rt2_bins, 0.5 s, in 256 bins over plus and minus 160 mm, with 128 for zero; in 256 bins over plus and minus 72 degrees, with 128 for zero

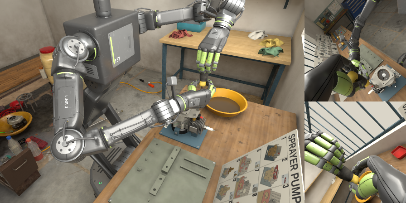R 456 7 1085, -20 98 -2, 98 20 -1, 18, tips 16 32 122, 25 65 126, 10 66 126, -10 43 55, -22 42 51. L 453 13 1148, 0 0 -100, 20 98 0, 20, tips 20 -30 124, 19 -66 125, 4 -65 126, -12 -60 122, -28 -61 109. Base. Camera 604 -639 1476, -40 70 -60, 87 48 -2

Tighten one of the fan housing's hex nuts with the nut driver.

0 127 127 129 129 128 117 246 129 129 127 128 129 128 128 129 129 128 128 128 128 128 128 128 129 128 128 128 117 241 126 127 127 128 128 128 128 128 128 128 128 128 128 128 128 128 128 128
